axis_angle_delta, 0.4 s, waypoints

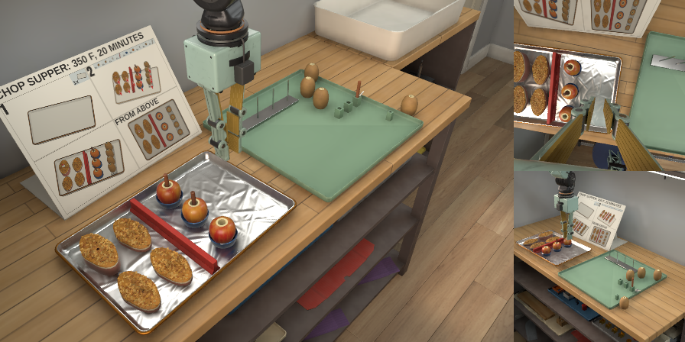R 799 314 148, 1 1 -100, 5 -100 -1, 24. Camera 211 810 728, 54 -53 -65, -71 -71 -1

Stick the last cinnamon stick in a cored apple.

position: 0.6 -15.4 -0.1; rotation: -0.71 0.39 -0.58 1.1
